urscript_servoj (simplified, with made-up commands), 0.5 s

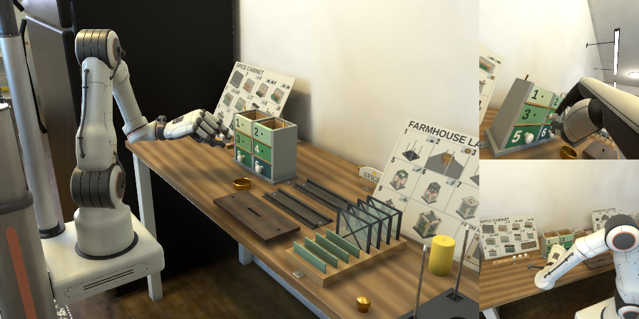R joints -54 16 130 -125 113 121, 534 161 123, 71 -42 -57, 34 -51 79, 5, tips 22 49 176, 23 87 178, 10 64 89, -14 61 79, -31 60 72. Torso joints 363. Base. Camera -218 -1162 694, 48 78 -39, 85 -53 -2
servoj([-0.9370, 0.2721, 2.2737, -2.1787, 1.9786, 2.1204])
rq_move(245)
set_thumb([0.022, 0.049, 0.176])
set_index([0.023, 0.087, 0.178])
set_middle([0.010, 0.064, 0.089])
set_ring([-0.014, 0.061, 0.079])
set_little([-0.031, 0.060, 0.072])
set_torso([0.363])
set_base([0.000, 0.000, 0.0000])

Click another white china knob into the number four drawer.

servoj([-0.7498, 0.3550, 2.3043, -2.2064, 2.0207, 2.4990])
rq_move(255)
set_thumb([0.024, 0.064, 0.171])
set_index([0.025, 0.071, 0.173])
set_middle([0.009, 0.064, 0.089])
set_ring([-0.015, 0.061, 0.079])
